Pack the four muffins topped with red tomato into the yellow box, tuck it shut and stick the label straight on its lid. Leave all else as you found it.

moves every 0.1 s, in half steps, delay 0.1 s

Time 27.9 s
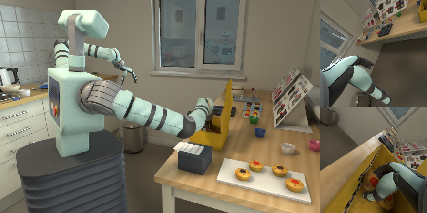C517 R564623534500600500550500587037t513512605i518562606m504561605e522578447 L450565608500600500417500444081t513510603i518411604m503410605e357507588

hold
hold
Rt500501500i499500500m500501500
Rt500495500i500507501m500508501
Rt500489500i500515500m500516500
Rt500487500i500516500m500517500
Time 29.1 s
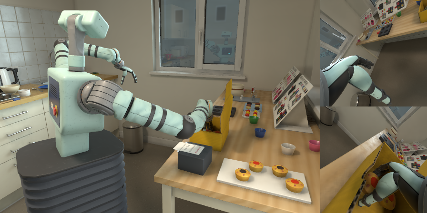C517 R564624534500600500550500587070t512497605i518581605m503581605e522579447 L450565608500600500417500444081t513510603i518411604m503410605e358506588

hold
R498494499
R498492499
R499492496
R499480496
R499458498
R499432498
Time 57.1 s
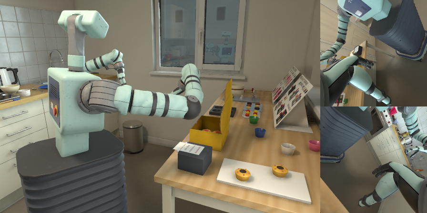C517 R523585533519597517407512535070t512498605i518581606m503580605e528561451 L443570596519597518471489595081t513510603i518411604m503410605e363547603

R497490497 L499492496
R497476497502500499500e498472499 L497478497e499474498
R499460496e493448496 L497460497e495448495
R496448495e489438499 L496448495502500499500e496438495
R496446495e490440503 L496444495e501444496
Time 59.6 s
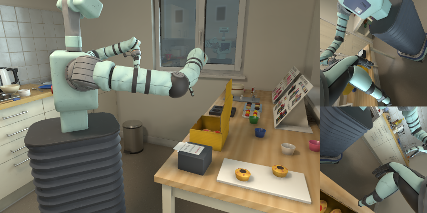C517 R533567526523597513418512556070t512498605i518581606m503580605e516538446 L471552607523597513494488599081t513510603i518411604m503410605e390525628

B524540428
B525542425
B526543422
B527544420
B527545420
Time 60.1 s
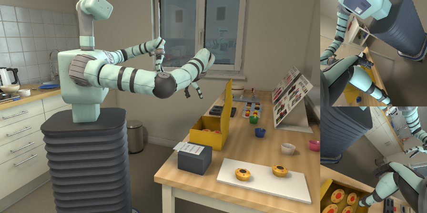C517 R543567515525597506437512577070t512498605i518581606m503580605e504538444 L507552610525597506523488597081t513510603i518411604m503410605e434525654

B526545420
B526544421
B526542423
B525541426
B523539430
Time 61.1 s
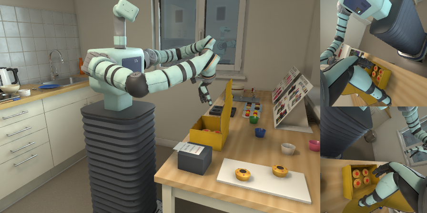C517 R553567489525597492486512598070t512498605i518581606m503580605e481538448 L570552589525597492569488571081t513510603i518411604m503410605e532525664

B510519467
B508514475
B505510483
B503505492
hold
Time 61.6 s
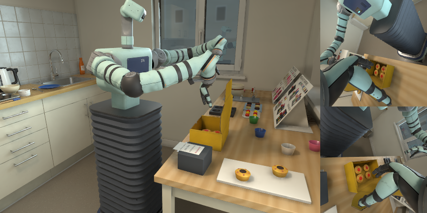C517 R552567483524597489497512599070t512498605i518581606m503580605e476538451 L581552582524597489576488563081t513510603i518411604m503410605e553524659

hold
hold
hold
hold
R507500502t501496500i499505500m500505500 L507508481t500498501i500503501m500503500
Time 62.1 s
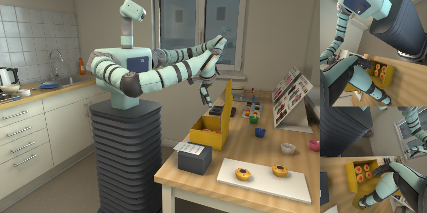C517 R552567483524597489497512599070t512498605i518581606m503580605e477538451 L580552581524597489576488564081t513510603i518411604m503410605e554525658

R515502502t501495499i499506499m500506499 L515518456t500490503i500506502m500504501
R523504502 L524528435t500498501i500502501m500502500
R530506504m500503500 L530536421
R537506506 L531538415
R541506507t500499500 L531538415499502498500
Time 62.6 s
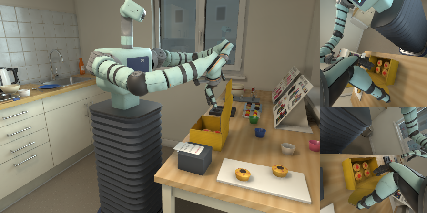C517 R559568484523597490496511599081t513493604i517586605m503587605e482538455 L587560566523597490577489563080t513507604i518415605m503413605e562533646

R538506508 L531538415
R529504509499502498500 L530536419
R520502505 L523528433
R513500503 L513518451
R505498503 L505508474
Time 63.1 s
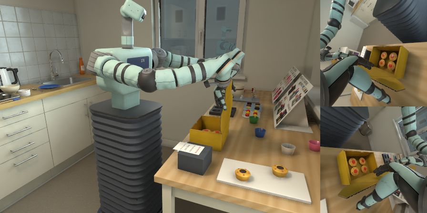C517 R569571486523597490497511599081t513492604i517587605m503587605e490536463 L595570545523597490577489562081t513508604i518414605m503413605e568541624

R499496502
hold
hold
hold
hold
L497494497
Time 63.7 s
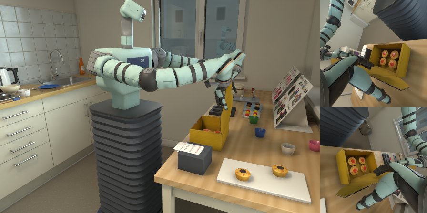C517 R569571486524597489497512599081t513492604i517587605m503587605e491536465 L596571543524597489577488563081t513508604i518414605m503413605e569542620

hold
L496494499
hold
L496496501
hold
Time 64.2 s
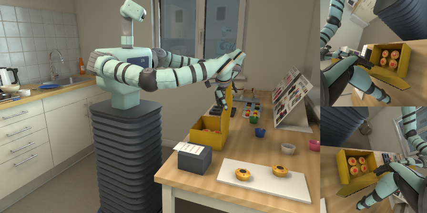C517 R569571486524597489497512599081t513492604i517587605m503587605e491536465 L596570543524597489577488563081t513508604i518414605m503413605e569542620

R498506501 L497506497
R501522504 L496522493
R504534507 L495534491
R505540511 L495540489
R503530510502508499500 L495532489498492501500
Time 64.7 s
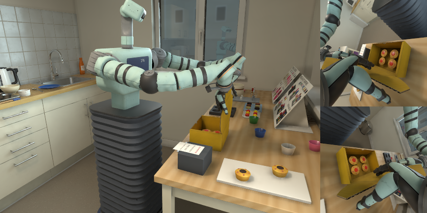C517 R571577487524597490497511599081t513492604i517587605m503587605e492538466 L595576541524597489577488563081t513508604i518414605m503413605e568545619

R498510509505522496500 L492510492494478502500
R492494510507532494500 L486492495490468501500
R490488509508536492500 L484486496490464501500
R491486513508536492500 L482488495490464501500
R490486517508536492500m499499500 L481486493487464499500m499501500
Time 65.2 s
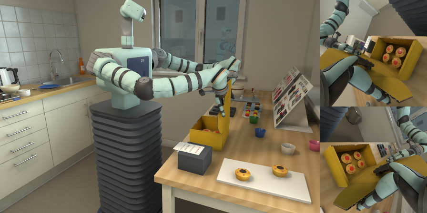C517 R571579490525596488523506597081t512491604i517587605m505587605e487544462 L593578540525596489559494581081t512509604i518414605m505413605e566549624

R491486521509534489500 L478484489487466497500
R493484527509534487500t502502501m498500500 L475484484485466498500t502498501m498500500
R495482526513532488500t502503501 L475482484482468503500t503497501m497499500
R496480524520524490500t503504501m497501499 L477480485479476506500e487524512
R497482518528516490500 L484482488474484511500t502492502i500503501m499502500
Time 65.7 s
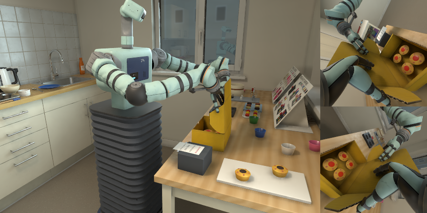C517 R570575496531595489551493586081t511489603i517587605m504586606e479548456 L588575536528595484531507595081t511510603i518414605m504414605e564552631

R494484510532508489500t504505501 L490484494470492519500t502484503i500509502m500506500
R495486504535504490500 L491486498468496521500
R495486504537504490500t504504501m499502500 L491488498470496519500t501489503i500504501m500505500
R494488502536504488500t503504501 L494488500470496519500t501507499i500492498m500494500
R493490498534502487500t503504501 L495488504467498517500t502510498
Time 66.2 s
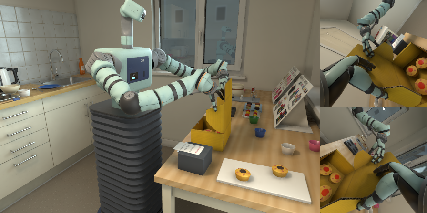C517 R569571499540590517555462575081t513492603i517587605m503586605e473556455 L585571535513590460521537590067t511501606i518422607m503420605e558560636

R492490494533500485500 L498492507464500514500t502509498
R492492492535500484500t502505500 L499494511464502514500t503504499
R492494492535500484500 L499494511466502513500
R492494492533500483500 L501496510466500511500
R492494492533498483500t502502501m500501501 L501496510464500512500t504498501
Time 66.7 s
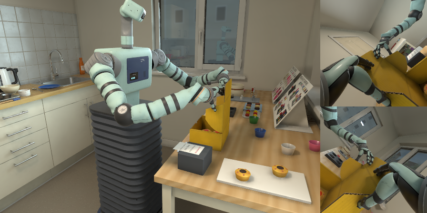C517 R568569498552574543547433558079t513495603i517587605m503587605e467569459 L585568536501574433513567573081t511513602i518414605m503413605e550572638

R492494494535498482500t502502501m500500501 L500496508464502514500t504496502
R494494493535500482500 L498496509464502514500
R494496493533500483500t502504501m500499500 L498496509464502512500t503494502
R492496494533498483500 L500496506464502512500
R493496496535498482500t501503500 L497496505464502514500t502494502
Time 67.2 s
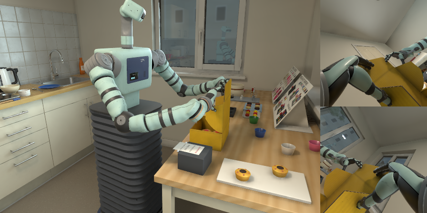C517 R567567496561547563533412534081t514493604i517587605m503587606e464581469 L586567539492547412504588547081t514511603i518414605m503413605e539585632

R495498495535500484500 L498498507467500515500
R494498493536502488500 L500500508467498517500t501494502
R493500491537504490500 L502500508468496519500t501494502e461534442
R495504491537504490500 L502502508468496521500e458534429
R495504491537504492500m501500500 L504504505468496521500e462526436
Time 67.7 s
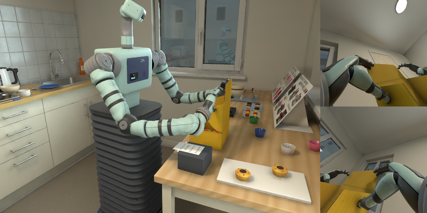C517 R566566493567516573522402502079t513495603i517587605m503587606e464588481 L587566541489517402487597518081t513508604i518414605m503413605e529594621

R495504491536504494500 L504504505471496522500
R500504492534504501500 L505504503480496524500
R505502496527502515500 L506502498493496529500
R508500500520500528500 L507500494505500534500
R508498500517498531500e480502481 L506498492511502534500
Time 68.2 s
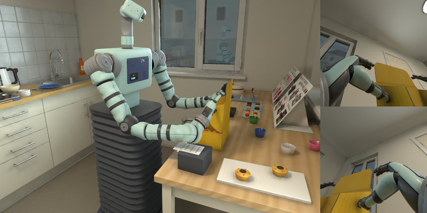C517 R566568490569498572527408472078t513496603i517587605m504587606e464591489 L590567543491499400462592502080t513506605i518414605m503413605e521599613

R511498501507496531500 L506500490518502526500t502498501
R510498506494494531500 L503498487527506515500
R509496510483494528500 L500494484532508504500t502499500
R509492512475492521500e504474453 L496492485532508495500t501500500
R507492511476492517500e510472460 L494492487529508494500t501500500
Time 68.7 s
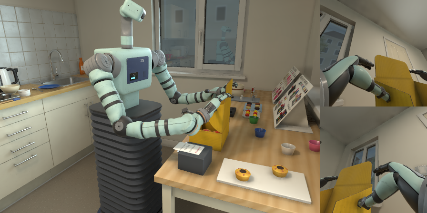C517 R569569491564520574553418477078t514496603i517587605m504587606e460589478 L592568540485520403449582525080t513506605i518414605m503413605e526596623

R505492509479492514500e508472462 L495494489523506494500t501501500
R500494506486496508500e506480476 L496494493515504496500
Lt501501500
hold
hold
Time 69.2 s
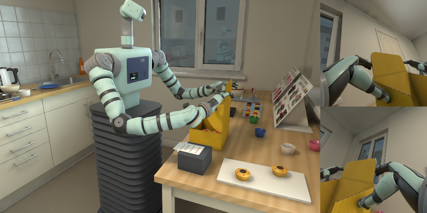C517 R570568493558536573560421491078t514496603i517587605m504587606e461583470 L591568538482536408453579540081t513508604i517414605m503413605e534589630

Lt500499500
Rt500501500
hold
L496498499499500498500
R493498506495496497500 L489498499502504493500
R485500512488492493500 L481500499503508487500
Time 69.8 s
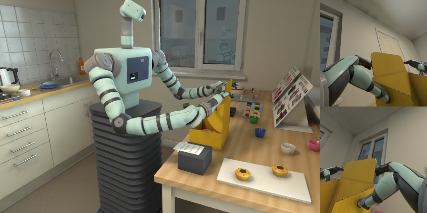C517 R570568493558536573560421491079t514495603i517587605m504587606e461583470 L591568538482535408454579539081t513508604i517414605m503413605e534590630

R476502519482490486500 L471504502504512478500t502500501i501500500
R471506522475488484500t500501500 L464506504504516470500
R468508525472486483500 L459506503506518467500
R466510526474486482500t499501500 L457510503506518467500t499499500i501499499
R462520527476486480500 L455520508502516468500
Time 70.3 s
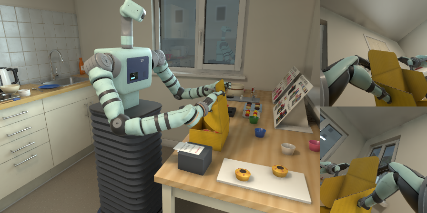C517 R564570498555544571551415513078t514496603i517587605m504587606e459584470 L584570539480543412477585547081t515509604i518414605m503413605e533590631

R456530529477486477500 L449530512497514468500
R454538527481486476500 L448540514493512469500
R457544524482486474500 L454544513492512469500t499498500i501497498
R462548521483488476500 L460546513494514471500t500498500i500496498
R465546518482488480500 L464548514498514471500i500496497
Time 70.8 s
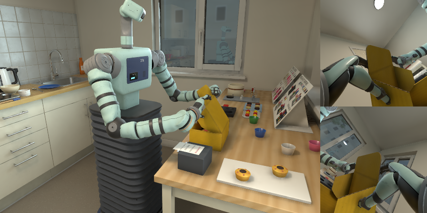C517 R553580505557546568529411536078t512496603i517587605m504587606e453590475 L571579543483546413509589545081t512509603i518416606m503413605e525594631

R467534509478488494500e483498484 L475538515511512478500t502498500i500495497
R467518501472490512500 L488524518525508485500t502500500i500495497
R465510495470492521500 L495516520532506489500t502502499
R467508494471494522500t501499501i501499501 L495514520535506490500t500502500i500499500
R468508498471494524500t500496501 L495514518534506489500t499500501i500502502
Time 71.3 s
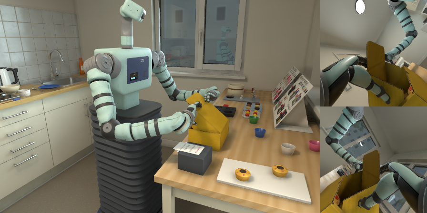C517 R544589506550562561525422558078t513496603i517588604m504587606e447589470 L567590548485561422530578555081t513508603i518409602m503413605e526592637

R469508502473494524500 L496512516534504489500i500504503
R470506510473496524500i501497501 L494512510534500489500t500499501i500505502
R471506516473500524500i501497501 L493510504534496489500i500505502
R472506518474502526500 L494510502534494489500
R472508520474500526500i501498501 L494510500532496487500i500503501
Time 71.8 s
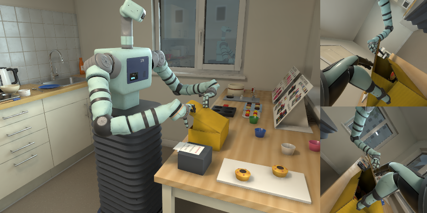C517 R536592508531585543539448576081t513492604i517587605m504587606e445579458 L566595552492584447538552577081t513508604i518412605m503413605e533584644

R475512521474500526500 L494510500532496487500
R477516523474500526500 L498512499532496489500
R480520524475498523500 L499514498530496490500
R484524525477498523500i501500500 L501514498528496488500
R487526520480498518500 L501512498524496489500
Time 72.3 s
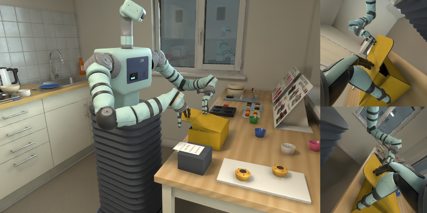C517 R529597513508598520549479585081t513492604i518585606m504587606e452570452 L566599553504597475538522590081t513508604i518414605m503413605e541577645

R490530515485498512500i500501500 L499510498517498493500
R492534510492500508500i499502499 L498506499510498497500
R495538505495500504500 L498502499506500498500i500499500
R502540501
R511538495 L498496501
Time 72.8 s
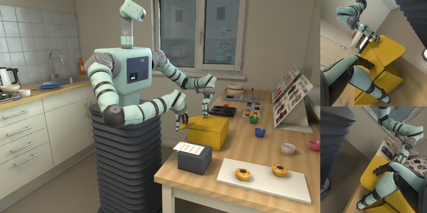C517 R527606516497600508550494587081t513492604i518585605m504587605e457569454 L566602552510599489537506593081t513508604i518415605m503413605e545574643

R503526497499500502500m499499500 Li500499500
R489516505m497498501
R470508512499502504500m497497501
R456498520m497497501 L498498499
R452492521501500504500m498496501e479508498 L498500499
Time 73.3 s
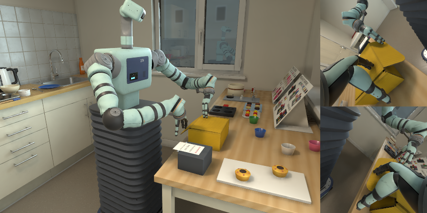C517 R525612518495600509549495587081t513493604i518586605m504588605e455572455 L566602553510599489538506592081t513508604i518413605m503413605e545574643

R456490520m498497501
R473492514501500502500
R489496505m500501500
Rm501502499 L498498501
hold
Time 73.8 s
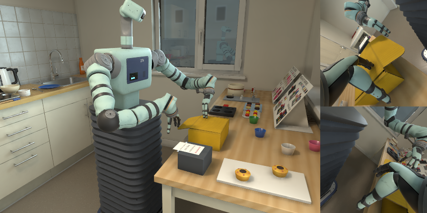C517 R516611522494599509550495587080t513493604i518586605m502585606e451573454 L566603552510599489538506592081t513508604i518414605m503413605e545574643

Rm501501500
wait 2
L499500502
hold
L498498501i500500499m500501500
Li500500499
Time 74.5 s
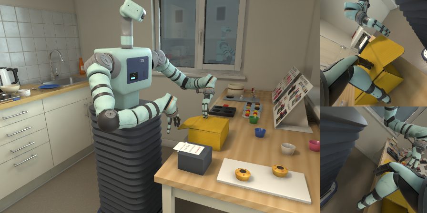C517 R516611522493599509550495587081t513493604i518586605m503587606e451573454 L566603553510599489537506592081t513508604i518414605m503413605e545574643

Li500500499
R497494505499502502500t500505500i500494500m500496499 L498490501t500503499i501496498m500498500
R498486515497508505500t500506500 L501466498i501495498
R500474529495516505500i500494500m500495500 L511444487
R502462545494522508500t500505500i500494500m500494500 L522432467502502499500i500495498m500499500e545468461
R508452552494524508500t500505500i500494500m500494500 L533438445504502501500i500497499m500499500e553470436
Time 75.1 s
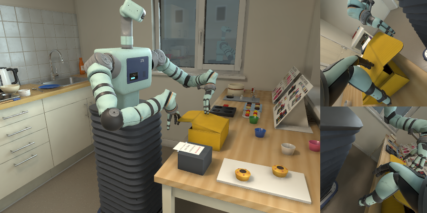C517 R516607527490599507557500582070t513498604i518579605m503582605e454572455 L568594550510599490538506592081t513511603i518413605m503411605e549571642

R516446552497522505500t500506500i500494500m500495500 L543464424504502501500e549478414
R521446546499520502500t500505500i500494500m500495500 L548490410505502503500e538488398
R516454537498516501500t500505500i500494500m500495500 L547498406505500503500
R509466526500510500500t500505500i500494500m500495500 L545506409504500501500
R503482512t500505500i500495500m500495500 L545518413504500499500
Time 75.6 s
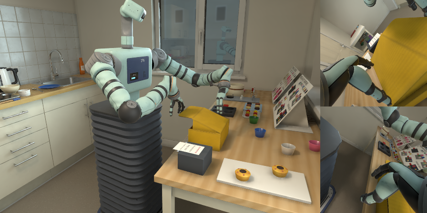C517 R522594539487599506571505570053t513506604i518570605m503574605e470566460 L581589528507600495539502592081t513511603i518412605m503410605e560564618

R499494502t500505500i500495500m500495500 L538538421
Rt500505500i500495500m500495500 L528562436
Rt500505500i500495500m500495500 L516574458
Rt500504500i500496500m500495500 L503566482
Rt500504500i500495500m500495500 L496548499
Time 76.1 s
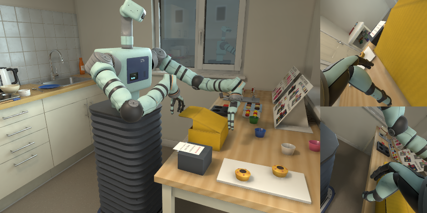C517 R522593540488599506572505569039t513513604i518562605m503566605e472566461 L589604511507600497539501592081t513511603i518412605m503410605e559564594

Rt500504500i500496500m500495500 L495522504
Rt500504500i500496500m500495500 L497504503
Rt500504500i500496500m500495500
Rt500504500i500496500m500495500
Rt500504500i500496500m500495500
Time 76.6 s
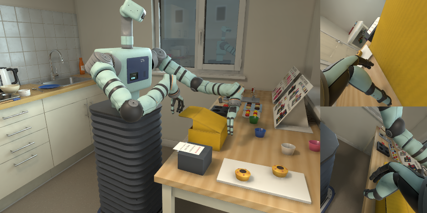C517 R522593540488599506572505569027t513518604i518556605m503559605e472566461 L589609511508600496539501592081t513511603i518412605m503410605e557567594

Rt500504500i500496500m500495500
Rt500505500i500496500m500495500
Rt500505500i500496500m500495500
Rt500505500i500495500m500495500 L491498505
R498496501t500505500m500495500 L482500511
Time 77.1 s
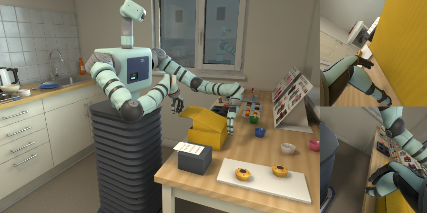C517 R522593540488599506572505569014t513524605i518550605m503551605e472566461 L589609511508600496539501592081t513511603i518412605m503410605e557567594

R508490498497500497500t500505500 L478498512
R521482492496498493500t500505500 L482498509
R526486489495498491500t500506498i500496499m500498499 L489498507500498500500
R525496487495500489500t499501500i500499500m500499500 L493498504
R523504487495502489500t499500500i500501500m500501500
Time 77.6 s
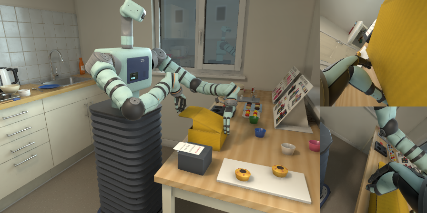C517 R527591538493600503571503570001t513532604i518546605m503546605e474563460 L585609513508600496538501592081t512511603i518412605m503410605e557569598

R523508487495502491500m500502501
R522512490496506493500i500501500e494518508 Lt502500500
R519518493498514494500m499504502 L496498501t503500500
R515524496499518496500t500501500m499505503
R514524496499520496500m499506503 Lt504500500i502498499
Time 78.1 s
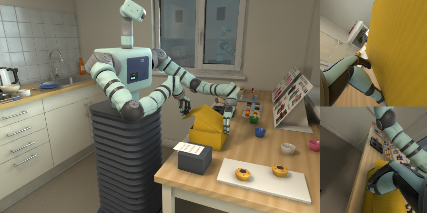C517 R533595535499600501576500565002t512531604i518547605m504544603e473567462 L585609514508600496538501592081t511510603i517412605m503410605e557569598

R512522497497520497500m499507503 Lt504501500
R512520499497520497500m500507503
R514518498498526501500 Li502497499
R516514500497532505500 Lt504500500i501496499
R516508500496534507500
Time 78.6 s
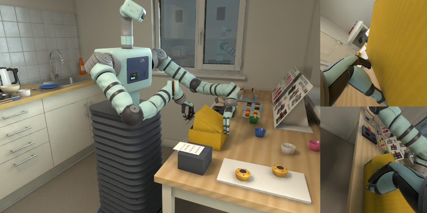C517 R537602534499600499589501546003t513532604i518547605m504548606e472572466 L585609514508600496538501592081t512511603i518412605m503410605e557569599

R518504497498534509500 Li501497499
R517502493498532509500 L496482501i501498499
R512502492498528509500 L494462500t503501499
R509508493498520507500m499502500 L483454505502500501500i501500500
R505516495 L464456514504500505500t504501499
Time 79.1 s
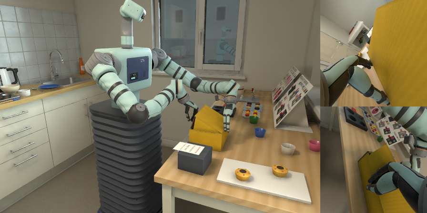C517 R541603534491600498598509519003t513532604i518547605m504547606e477572472 L585604514508600496538500592081t511509603i516411604m503410605e558568599

R502516493 L450462522505500509500t505500500
L442470524505500509500
Rm499501500 L435478528502502508500t500497500
L432484531502502506500t504496501
R487498506 L436488530t501496501i502500500e492512533
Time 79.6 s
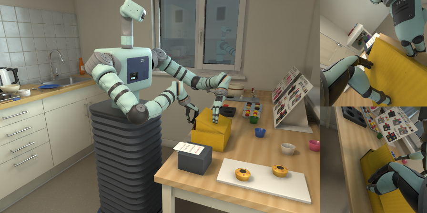C517 R542606533490599498598510516003t512532604i518547605m503549606e477573473 L570596521502600499538500592081t513510602i518410604m503410605e559567608

R470498512m500501500 L442490524501500504500t504497500e492512525
R462496514 L462494514t499498500e495506514
R461498515 L485496506t500501500
R472498512m501500500 Lt499503501i500499500
Rm500499499 Lt498504501
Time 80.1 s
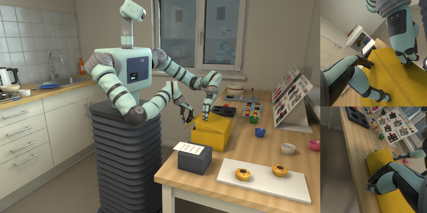C517 R534606536490599498598510516004t512532604i518547605m503549606e475575473 L561595525500600499538500592081t514507603i519411604m503410605e558569615

Lt499503500i499499499
Rm500498500 Lt501502500i499500500
Lt500501500i499500500
R494498500502496499500 L501484498
R489498499504488499500 L509464495t499500500
